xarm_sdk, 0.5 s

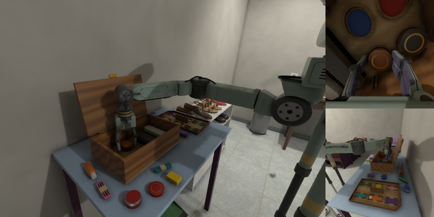R 775 324 35, 0 0 -100, 48 88 0, 62. Base. Camera 263 700 456, 58 -73 -36, -77 -63 3
arm.set_servo_cartesian([775.1, 324.5, 34.6, 180.0, -0.1, 151.2])
arm.set_gripper_position(439)
base.move(0.0, 0.0, 0.0)

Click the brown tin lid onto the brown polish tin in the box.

arm.set_servo_cartesian([768.8, 326.5, 73.3, 179.9, -0.2, 150.7])
arm.set_gripper_position(496)
base.move(0.2, 0.1, 0.0)
